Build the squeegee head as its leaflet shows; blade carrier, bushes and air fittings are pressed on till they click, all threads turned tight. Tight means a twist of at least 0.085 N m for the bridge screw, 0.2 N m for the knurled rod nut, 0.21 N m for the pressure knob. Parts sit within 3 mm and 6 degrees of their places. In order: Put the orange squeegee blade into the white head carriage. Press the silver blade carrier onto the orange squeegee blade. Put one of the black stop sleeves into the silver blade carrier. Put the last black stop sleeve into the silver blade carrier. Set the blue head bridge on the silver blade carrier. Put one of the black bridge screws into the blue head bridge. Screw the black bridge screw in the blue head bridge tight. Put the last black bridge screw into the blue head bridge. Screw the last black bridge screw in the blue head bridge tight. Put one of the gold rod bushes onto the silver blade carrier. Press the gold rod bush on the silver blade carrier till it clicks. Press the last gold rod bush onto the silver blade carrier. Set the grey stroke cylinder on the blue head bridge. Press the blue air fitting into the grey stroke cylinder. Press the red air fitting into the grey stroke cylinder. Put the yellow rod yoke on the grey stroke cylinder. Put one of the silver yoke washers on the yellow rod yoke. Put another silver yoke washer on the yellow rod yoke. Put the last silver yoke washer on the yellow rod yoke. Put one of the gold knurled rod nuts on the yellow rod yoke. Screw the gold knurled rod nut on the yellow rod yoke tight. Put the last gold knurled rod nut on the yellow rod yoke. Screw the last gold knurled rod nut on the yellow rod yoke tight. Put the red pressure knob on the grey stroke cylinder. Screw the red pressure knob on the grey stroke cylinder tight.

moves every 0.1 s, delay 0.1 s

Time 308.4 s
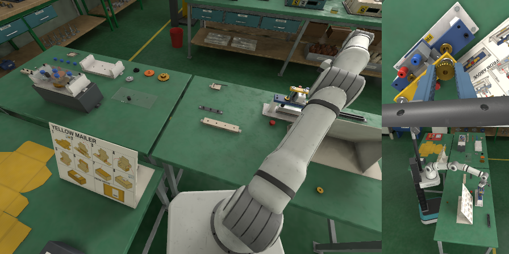C553 R656637413500600500554500416026e598574340 E498553

R500504499
R500503500
hold
hold
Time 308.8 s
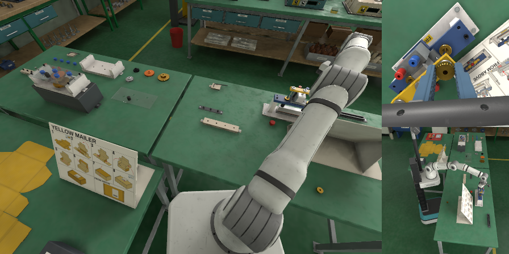C553 R656638412500600501555500416026e598573339 E498553

R499501500500525500500
R499501500501550500500
R499501501501563500500
R499501501501564500500
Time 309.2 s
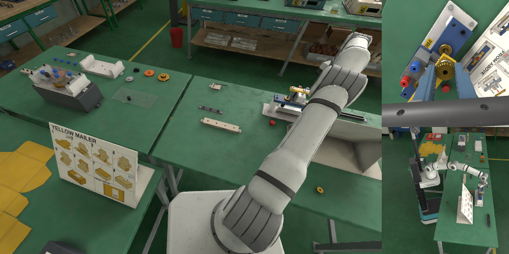C553 R656638412501600501526501403026e598573340 E498553

R499501501501564501500
R499501501501564501500
R500501501501564501500
R500501501500564500500
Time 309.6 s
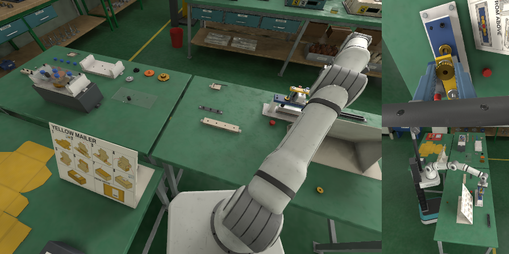C553 R656638413501600501441501419026e598573340 E498553

R500501501500564500500
R500501501501564500500
R500501501501564500500
R500501501501564500500
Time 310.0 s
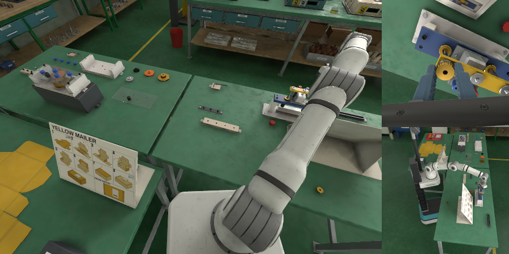C553 R657638413501600500400501494026e598575340 E498553

R500501501501564500500
R500501501501565500500
R500501500500565500500
R500501500500564500500
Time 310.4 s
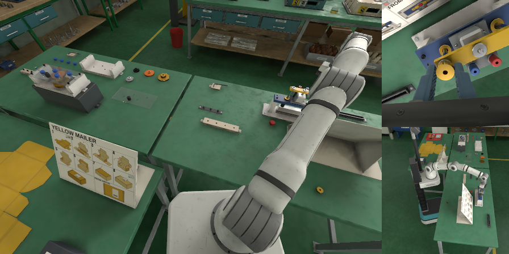C553 R657638413501600500433500574026e598575340 E498553

R499501500501564500500
R499501500501564500500
R499501500501564500500
R499501500501564501500
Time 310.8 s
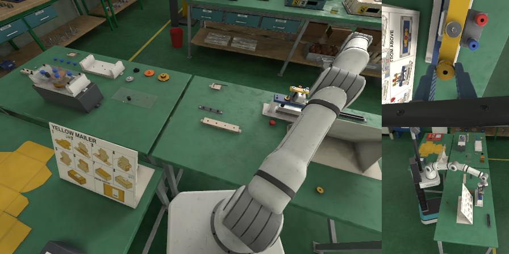C553 R657639413500600500515500599026e598575340 E498553

R499501500501564500500
R499501500501564500500
R499501500501564500500
R499501501501564500500
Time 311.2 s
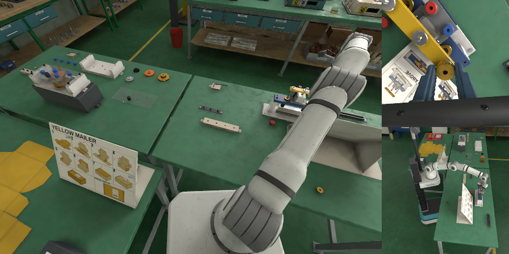C553 R657639412500600501586500551026e598574340 E498553

R499501501501564500500
R499501501501560500500
R499500501501540500500
R500500500500517500500
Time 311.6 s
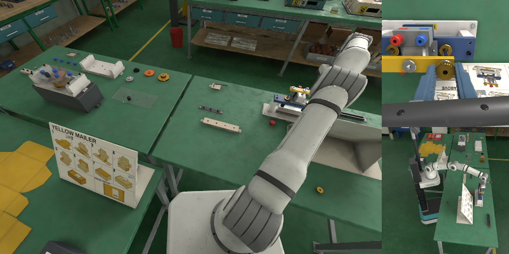C553 R657639412500600501594500467026e598573340 E498553

hold
hold
hold
R500501500500494500510
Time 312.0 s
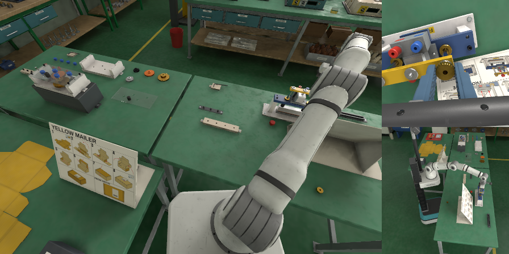C553 R657639412500600501588500453026e598573340 E498553

R500501500500485500508
R500501500500466500500
R500499500500448499500
R501499500500438499500
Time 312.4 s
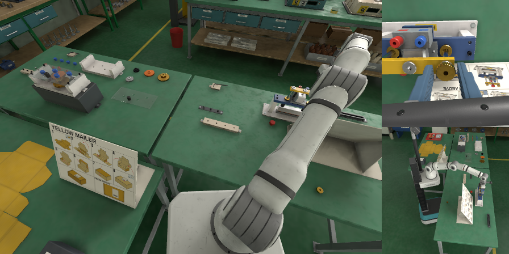C553 R657639412500600501599500483034e598574340 E498553

R500499500499436500500
R500499500499436500500
R500499501500436500500
R500498500500436500500
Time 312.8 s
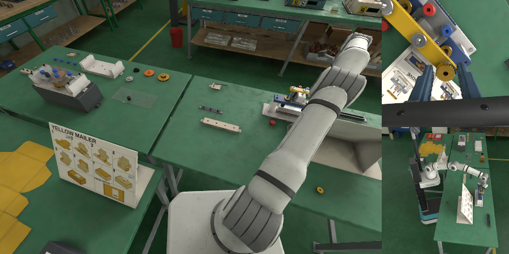C553 R657639412500600501576500565034e598574340 E498553

R500499500500436499500
R500500500499436499500
R500499500499436500500
R500500500499436500500
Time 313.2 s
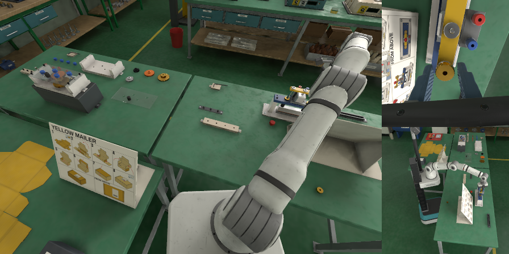C553 R657638413501600501497499600034e598574340 E498553

R500500500500436500500
R499500500500436500500
R500499500500436500500
R501500500499436500500
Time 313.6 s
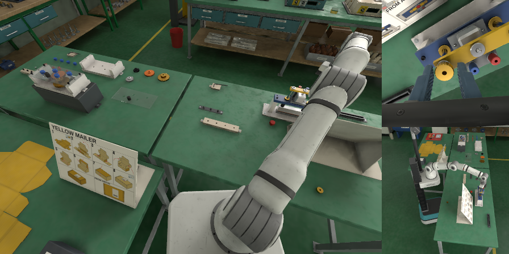C553 R657638413500600501421500561034e598574340 E498553

R500500500499436499500
R499500500499436499500
R499499500500436500500
R500500500500436500500
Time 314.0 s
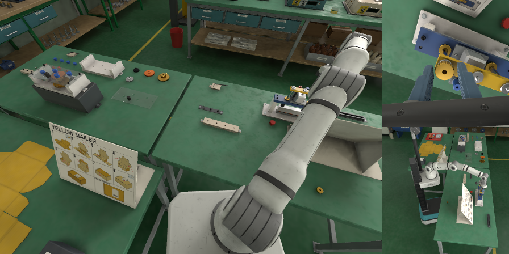C553 R657638413501600500403501477034e598574340 E498553

R500500499500436500500
R500499499499436499500
R500499500499436499500
R500500500499436500500
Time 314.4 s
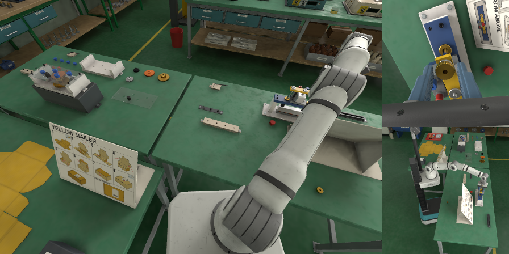C553 R657638413501600501457501410034e598574340 E498553

R500500500500436500500
R500500499500436500500
R500500499500440500500
R500500500500461500500
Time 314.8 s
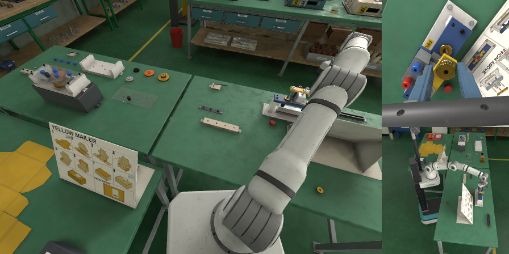C553 R657638413501600501543500409034e598574340 E498553

R500500500500483500500
hold
hold
hold
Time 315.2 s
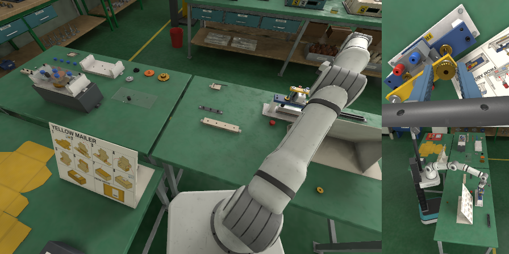C553 R657638413500600501564500423034e598573340 E498553

R500500500500501500467
hold
hold
hold
R500500501500512500500
